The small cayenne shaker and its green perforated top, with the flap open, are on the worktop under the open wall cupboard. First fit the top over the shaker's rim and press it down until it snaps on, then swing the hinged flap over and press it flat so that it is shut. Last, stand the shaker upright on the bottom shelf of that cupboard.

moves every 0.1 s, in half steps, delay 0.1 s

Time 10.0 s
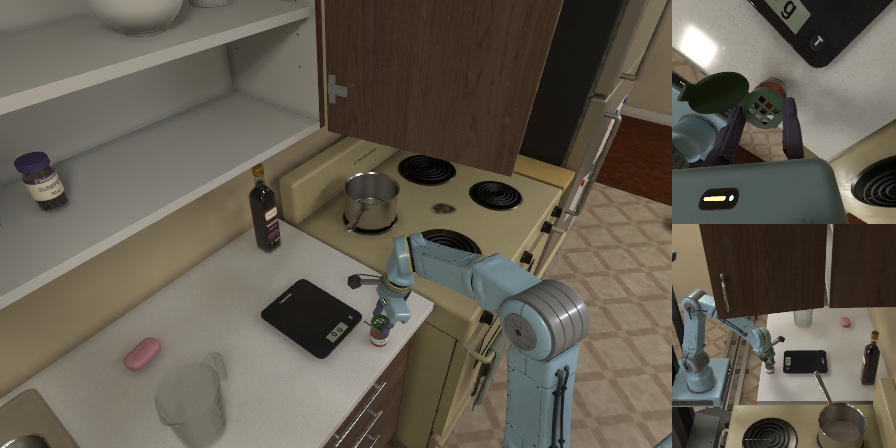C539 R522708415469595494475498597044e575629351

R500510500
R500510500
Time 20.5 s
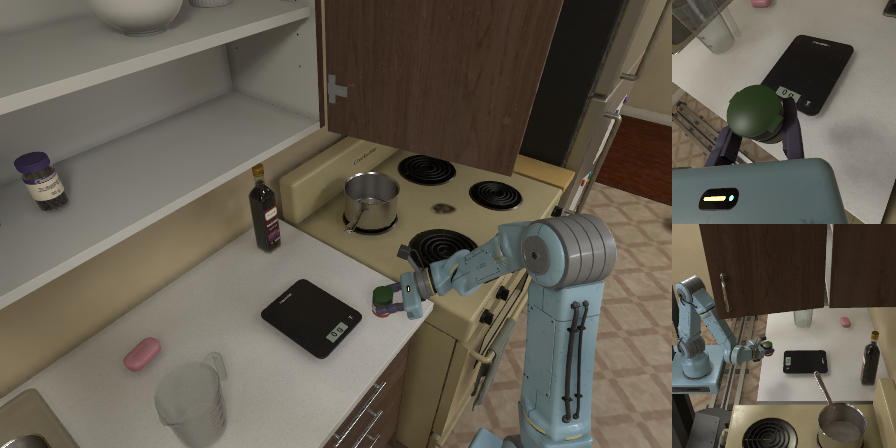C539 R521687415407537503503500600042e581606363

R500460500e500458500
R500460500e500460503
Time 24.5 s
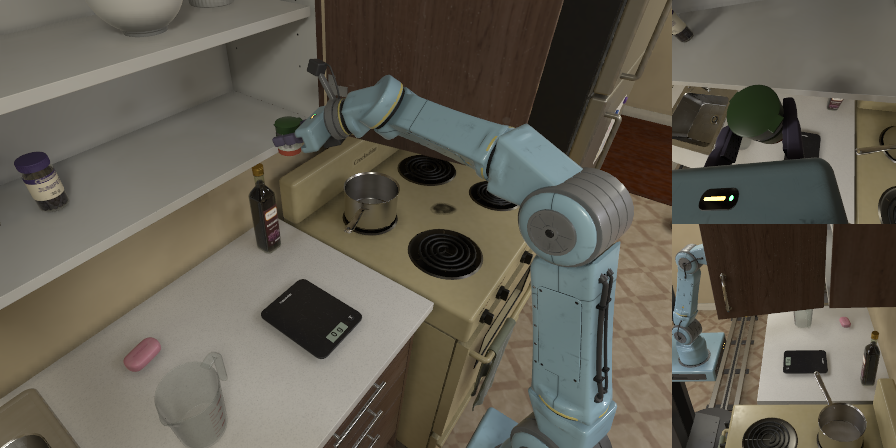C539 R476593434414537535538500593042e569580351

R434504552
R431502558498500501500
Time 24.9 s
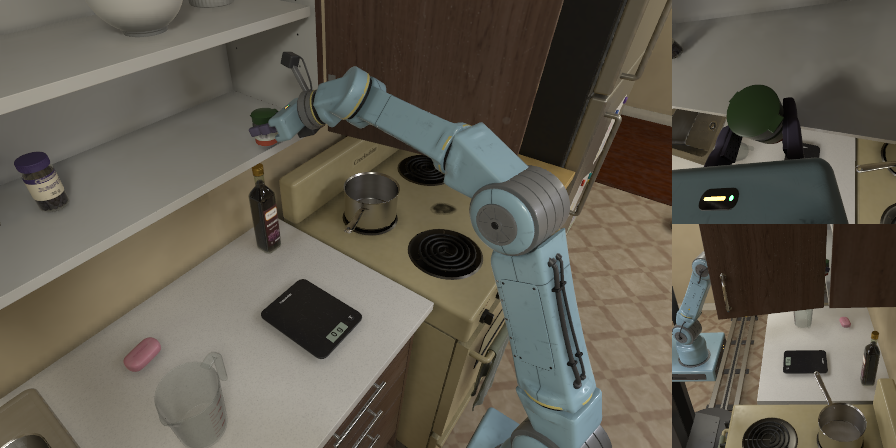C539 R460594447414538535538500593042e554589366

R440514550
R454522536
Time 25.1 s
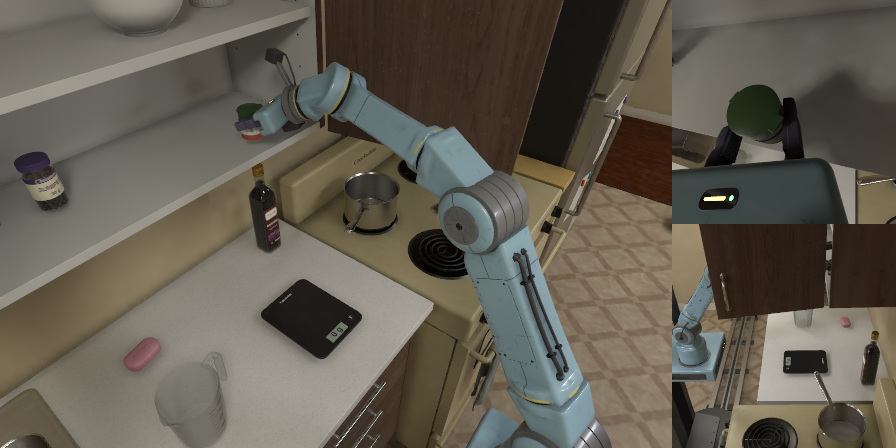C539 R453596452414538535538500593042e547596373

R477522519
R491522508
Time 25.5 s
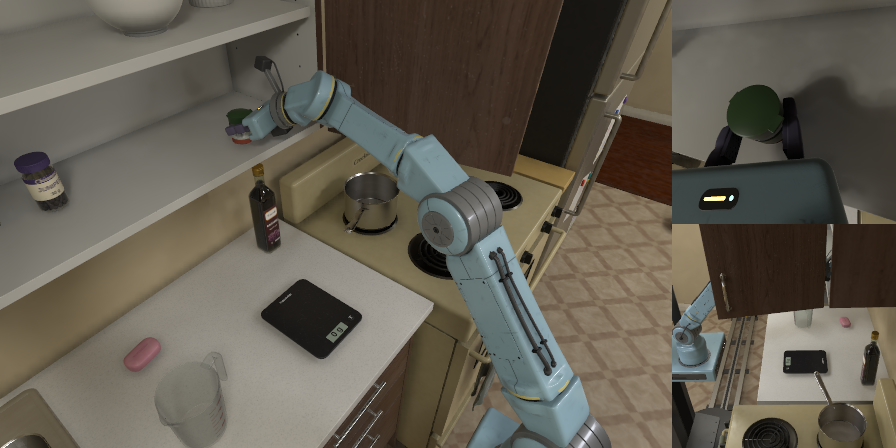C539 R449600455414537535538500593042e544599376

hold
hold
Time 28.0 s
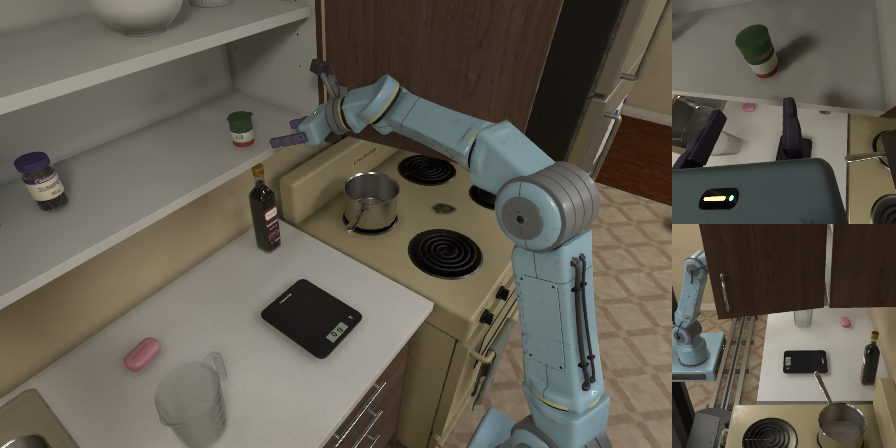C539 R479598446414537535538500593071e568583360

hold
hold
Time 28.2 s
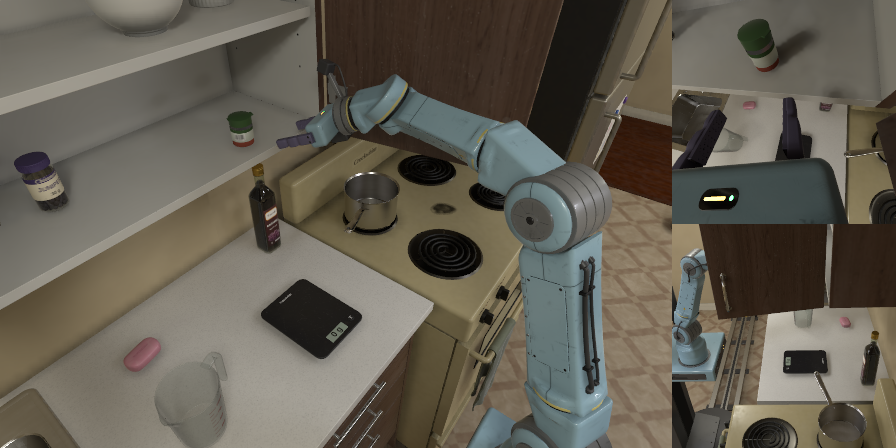C539 R480598446414537535538500593071e568582359

hold
R500500500
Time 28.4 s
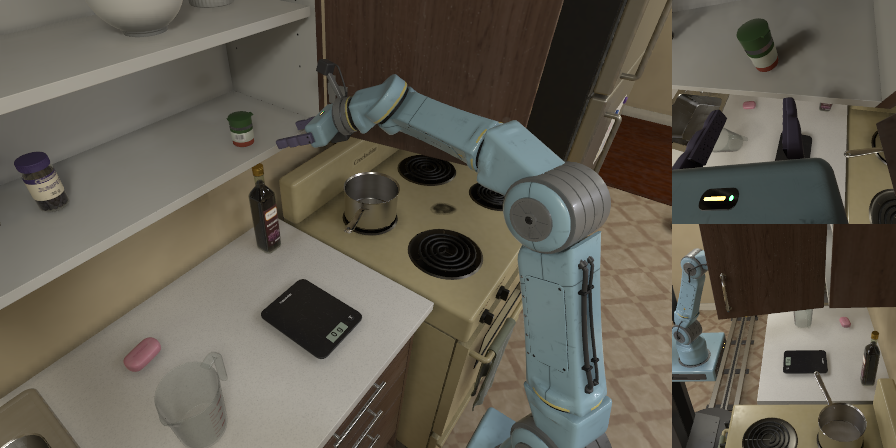C539 R480598446414537535538500593071e568582359

hold
hold
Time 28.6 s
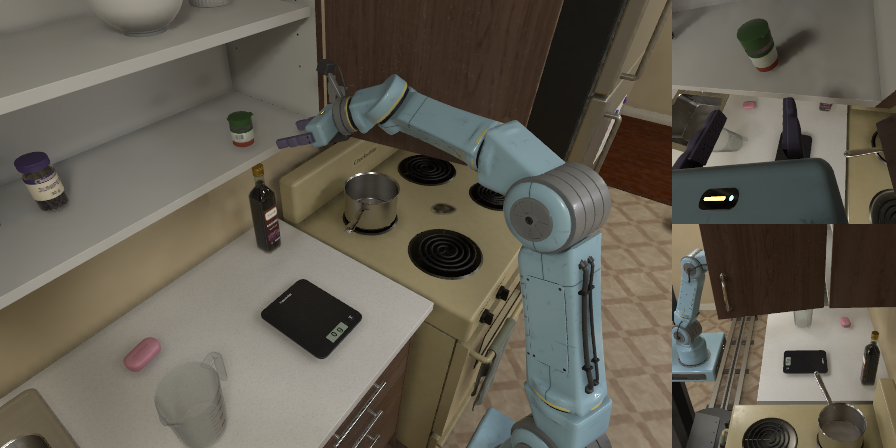C539 R479598446414537535538500593071e568582359

hold
hold
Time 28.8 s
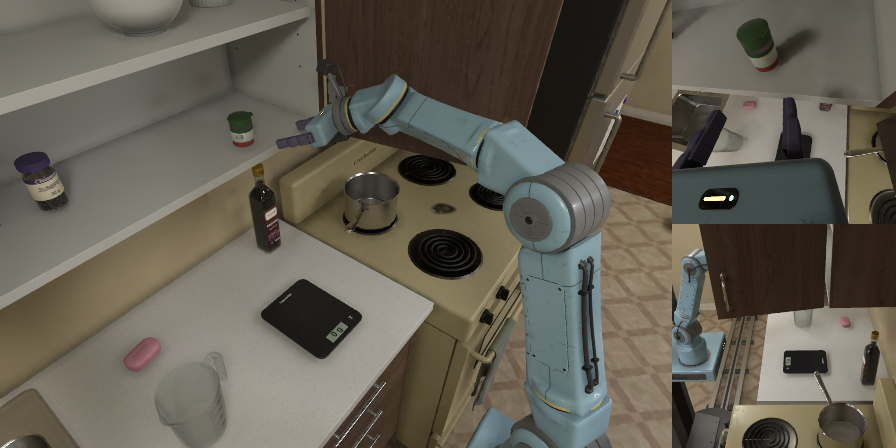C539 R479598446414537535538500593071e568583359

hold
hold
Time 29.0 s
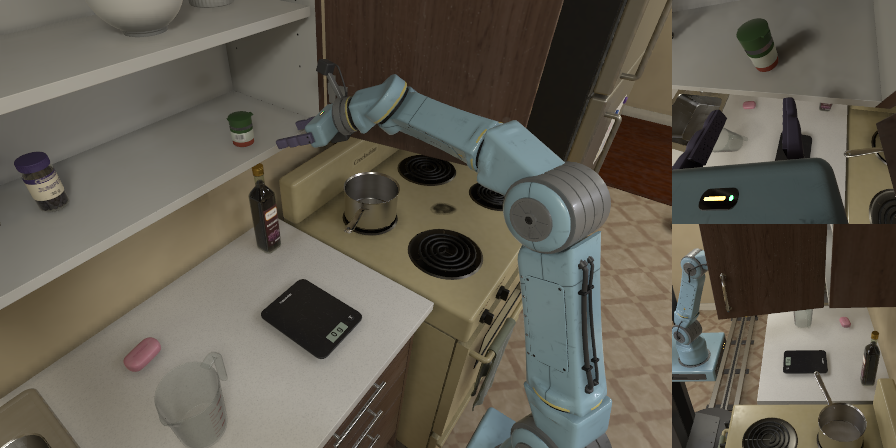C539 R479598446414537535538500593071e568583359

done
